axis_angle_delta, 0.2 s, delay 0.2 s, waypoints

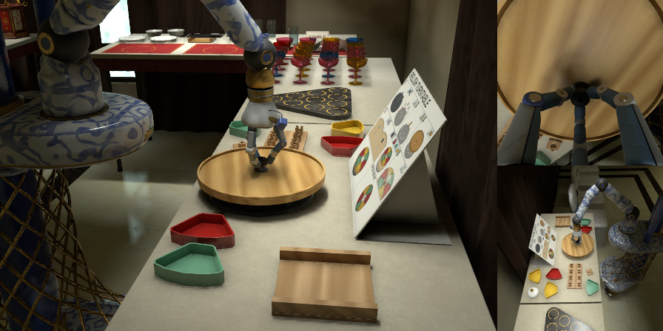R 507 31 88, -1 0 -100, -99 -17 0, 23, tips 0 -19 145, 17 10 146, -17 9 146. Base. Camera 682 -1132 574, -16 91 -39, 99 16 -2

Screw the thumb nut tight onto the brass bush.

position: 0.0 0.0 -0.8; rotation: -0.05 -0.08 -1.00 0.4; gripper: 0.8; thumb: 0.0 1.8 -0.9; index: -2.2 -1.3 -1.3; middle: 2.2 -1.4 -1.4
base: -0.1 0.1 0.0
